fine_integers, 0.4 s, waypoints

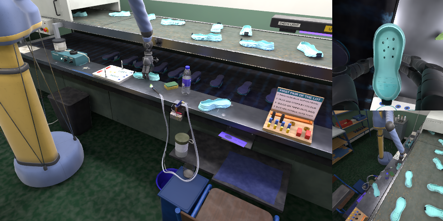R 320 -879 779, 1 1 -100, -96 29 0, 65, tips 0 -44 172, 15 44 175, -15 44 175. Base. Camera -1387 -1118 1562, 83 4 -55, 6 -100 1
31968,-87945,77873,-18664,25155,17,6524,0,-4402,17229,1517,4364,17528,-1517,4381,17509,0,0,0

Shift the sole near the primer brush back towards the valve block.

31493,-87901,81319,-18333,25404,86,4793,0,-3598,17013,1517,3730,17431,-1517,3649,17306,-2,0,1
